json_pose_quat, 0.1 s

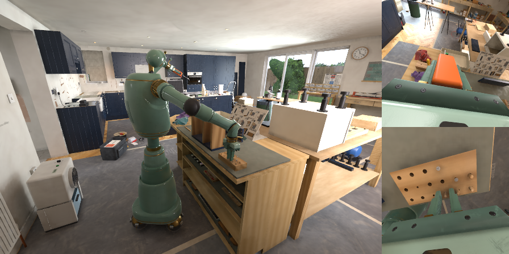R 363 -570 913, 0 1 -100, -2 -100 -1, 19. L 443 494 1437, 88 2 -48, 1 -100 -2, 42. Base. Camera -253 -1272 1431, 41 85 -32, 90 -44 -1
{"right": {"position": [0.363, -0.570, 0.913], "rotation": [0.003, -1.000, 0.009, -0.002], "gripper": 0.019}, "left": {"position": [0.443, 0.494, 1.437], "rotation": [0.010, -0.861, 0.002, -0.509], "gripper": 0.042}, "base": [0.000, 0.000, 0.000]}

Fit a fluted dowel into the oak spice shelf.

{"right": {"position": [0.362, -0.570, 0.910], "rotation": [0.002, -1.000, 0.009, -0.003]}, "left": {"position": [0.443, 0.494, 1.438], "rotation": [0.010, -0.860, 0.002, -0.510], "gripper": 0.032}}
